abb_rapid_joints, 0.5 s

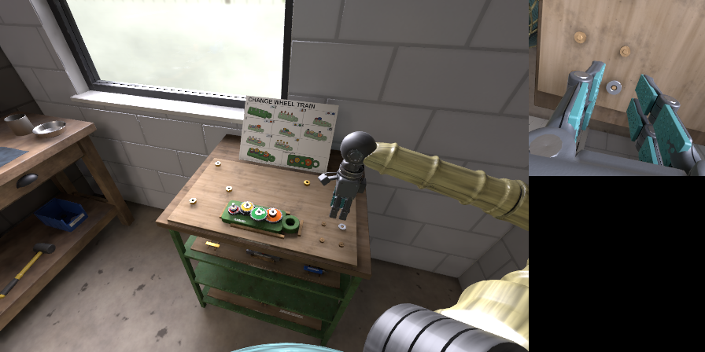R joints 134 102 48 132 85 96 -11, 452 -504 110, 1 1 -100, 70 -71 0, 38. Torso joints 676. Base. Head -29 40. Camera 124 -44 674, 67 -38 -64, -49 -87 0
MoveAbsJ [134.4,101.6,47.5,132.0,85.1,95.7,-11.4], vmax, fine, tool0;
g_MoveTo 38.1;
Set_torso [675.8];
Set_base [0.0,0.0,0.0];
Set_head [-29.4,39.8];

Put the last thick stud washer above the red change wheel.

MoveAbsJ [131.8,106.0,46.2,131.6,80.0,94.7,-15.3], vmax, fine, tool0;
Set_head [-29.3,39.8];
